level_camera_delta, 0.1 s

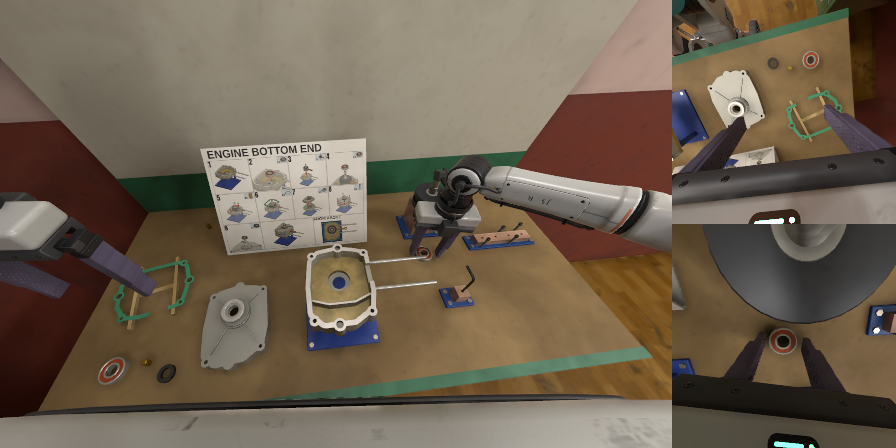R 247 526 333, 0 100 -1, 99 0 -10, 59. L -365 331 144, 0 100 0, -100 0 -2, 128. Base. Camera 549, 0 77 63, 100 0 0

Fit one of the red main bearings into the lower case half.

R500503500500500500500 L500500500 B500500500
